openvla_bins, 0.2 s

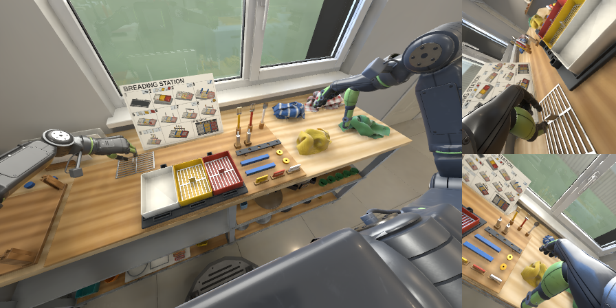R 312 -126 480, 0 66 75, -35 -70 62, 96, tips 15 -12 123, 21 106 124, 4 106 125, -13 107 122, -28 104 102. L -432 12 658, -7 36 93, -90 38 -22, 12, tips 15 -28 124, 15 -66 126, 6 -44 74, -10 -40 66, -21 -39 60. Base. Camera 1370, 0 -66 -75

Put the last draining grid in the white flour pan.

128 128 128 128 128 128 255 128 128 128 128 128 128 128 128 128 128 128 128 128 128 128 127 135 136 128 128 128 32 128 128 128 128 128 128 128 128 128 128 128 128 128 128 128 128 128 128
